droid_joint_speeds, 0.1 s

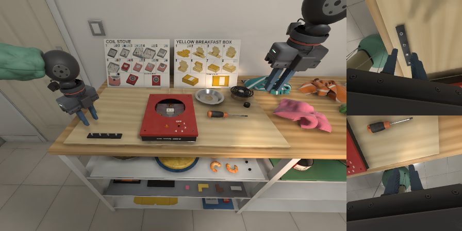R joints 130 69 -104 134 108 -93 64, 528 -301 264, 14 0 -99, 0 -100 0, 21. L joints 147 64 -147 135 104 -73 120, 531 330 111, 0 -1 -100, 88 -47 0, 29. Torso joints 588. Base. Camera 143 2 475, 75 1 -66, 2 -100 0

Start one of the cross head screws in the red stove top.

[0.00, 0.00, 0.00, -0.01, 0.00, 0.00, 0.00, 0.81, -0.39, 0.30, 0.35, -0.01, -0.23, -0.23, -0.10, 0.74, -0.003, 0.001, -0.001, -0.01]
